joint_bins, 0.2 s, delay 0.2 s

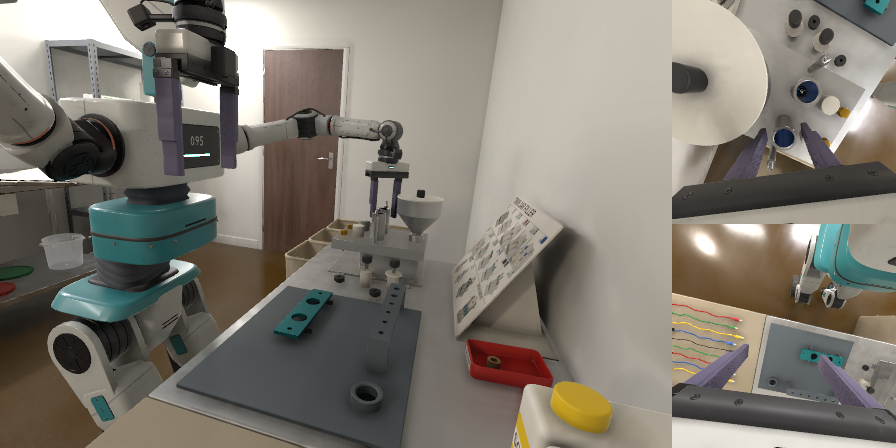R joints 144 55 -105 112 129 -107 58, 331 -252 347, 0 0 -100, 0 100 0, 128. L joints 112 46 -116 68 -72 87 -43, 555 383 168, 0 0 -100, -87 -50 0, 62. Torso joints 352. Base. Camera 637 -724 394, -20 95 -24, 97 22 6

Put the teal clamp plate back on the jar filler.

128 128 128 128 128 128 128 255 134 126 131 127 130 137 129 124 128 128 128 128
